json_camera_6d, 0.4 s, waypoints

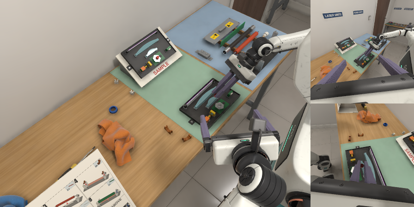R 267 -44 1112, -56 67 48, -41 -73 54, 14. L 197 39 680, 5 -40 92, 99 -11 -11, 128. Base. Camera 963, -2 -60 -80
{"right": {"position": [0.267, -0.044, 1.112], "rotation": [-0.716, -0.105, -0.691, -0.414, -0.733, 0.540], "gripper": 0.014}, "left": {"position": [0.197, 0.039, 0.680], "rotation": [-0.143, -0.910, -0.388, 0.988, -0.110, -0.105], "gripper": 0.128}, "base": [0.000, 0.000, 0.000]}

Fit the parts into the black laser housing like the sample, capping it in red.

{"right": {"position": [0.289, -0.017, 1.118], "rotation": [-0.704, -0.082, -0.706, -0.455, -0.712, 0.536], "gripper": 0.008}, "left": {"position": [0.197, 0.039, 0.680], "rotation": [-0.143, -0.910, -0.388, 0.988, -0.111, -0.104], "gripper": 0.128}, "base": [0.000, 0.000, 0.000]}
